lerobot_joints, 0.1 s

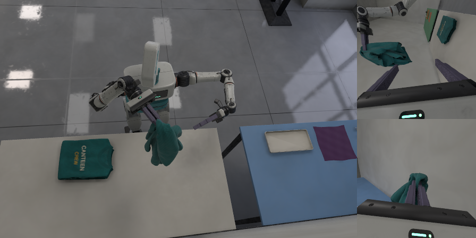R joints 135 20 -60 62 73 -70 27, 556 -70 1601, 90 42 -7, 43 -91 0, 7. L joints 112 86 -99 105 -7 55 -148, 447 219 1220, 29 -96 -5, -26 -3 -97, 128. Torso joints 329. Base. Camera 969 -224 2587, -39 22 -90, 26 96 12
{"right_j1.pos": 134.8, "right_j2.pos": 20.1, "right_j3.pos": -59.7, "right_j4.pos": 61.9, "right_j5.pos": 72.7, "right_j6.pos": -69.7, "right_j7.pos": 26.9, "right_grip.pos": 5, "left_j1.pos": 112.4, "left_j2.pos": 85.6, "left_j3.pos": -98.9, "left_j4.pos": 105.4, "left_j5.pos": -7.3, "left_j6.pos": 54.9, "left_j7.pos": -147.7, "left_grip.pos": 100, "t1.pos": 328.9, "forward.pos": 0.0, "left.pos": 0.0, "turn_left.pos": 0.0}

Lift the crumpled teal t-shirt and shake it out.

{"right_j1.pos": 135.4, "right_j2.pos": 20.2, "right_j3.pos": -59.8, "right_j4.pos": 61.5, "right_j5.pos": 71.7, "right_j6.pos": -67.3, "right_j7.pos": 26.8, "right_grip.pos": 4, "left_j1.pos": 112.5, "left_j2.pos": 85.2, "left_j3.pos": -98.8, "left_j4.pos": 105.3, "left_j5.pos": -7.5, "left_j6.pos": 54.8, "left_j7.pos": -147.3, "left_grip.pos": 100, "t1.pos": 327.6, "forward.pos": 0.1, "left.pos": -0.1, "turn_left.pos": 0.0}
